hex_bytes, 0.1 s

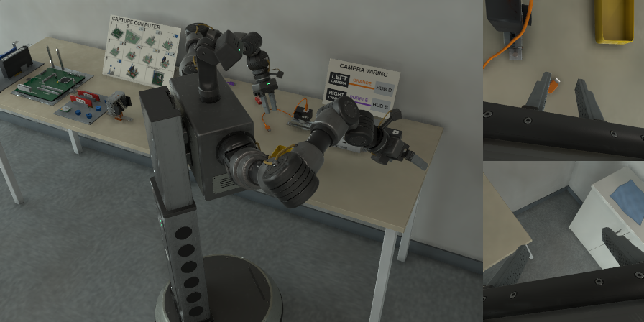R 411 955 1155, 71 69 17, 53 -35 -77, 110. L 68 1262 1897, 23 87 -44, -64 -21 -74, 38. Base. Camera 1366, -3 63 78, 100 4 0

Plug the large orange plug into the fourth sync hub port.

8008008008008008000007DA8067EB7FC7BC90DA85800800800
